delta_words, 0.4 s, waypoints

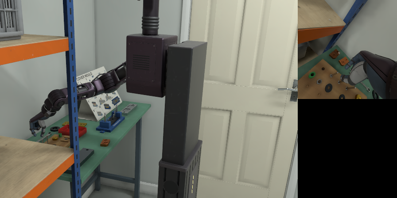R -484 552 1180, 0 100 0, -99 0 15, 10, tips 12 24 104, 13 55 106, 5 37 62, -8 34 55, -18 33 50. Base. Camera 663, 1 30 96, 100 -4 0

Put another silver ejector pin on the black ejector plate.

R left 6 near 8 tipaway 0t500499500i499501500m500500500r500500499l499500500 B500500500
